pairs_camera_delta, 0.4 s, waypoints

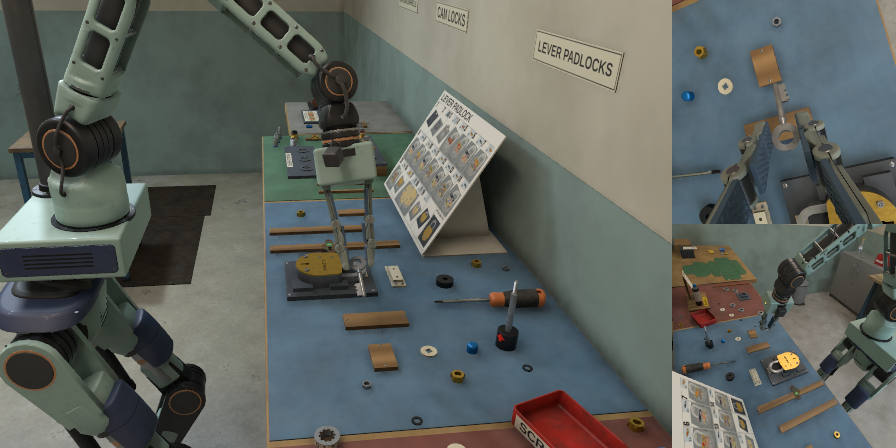R 35 51 959, 14 98 11, -99 14 -4, 27. Base. Camera 590, 1 -90 -43

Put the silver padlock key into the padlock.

position x=-35 y=-19 z=+43 rotation rx=+25.2 ry=-3.6 rz=+4.3 grip=-5 | base forward=+0 left=+0 turn_left=+0.0
